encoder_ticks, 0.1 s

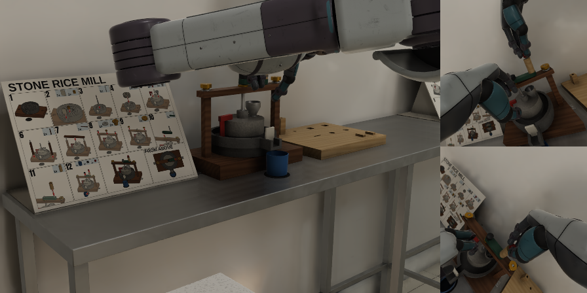R joints 110 47 -69 114 67 -73 44, 736 -85 312, 4 9 -100, 92 39 7, 5, tips 21 44 153, 34 69 154, 8 71 154. L joints 105 34 -87 135 17 -104 98, 640 -1 222, 43 -3 -90, -90 -14 -42, 40, tips 22 -28 153, 34 -89 155, 9 -88 154. Torso joints 431. Base. Camera -373 957 419, 76 -60 -25, -62 -78 0
3303,2586,1263,3340,2805,1216,2545,5,21,44,153,34,69,154,8,71,154,3244,2439,1061,3583,2246,864,3163,40,22,-28,153,34,-89,155,9,-88,154,431,0,0,2048

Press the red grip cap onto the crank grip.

3303,2586,1263,3340,2805,1216,2545,0,24,67,145,31,55,148,8,62,150,3244,2439,1061,3583,2246,864,3163,40,22,-28,153,34,-89,155,9,-88,154,431,0,0,2048
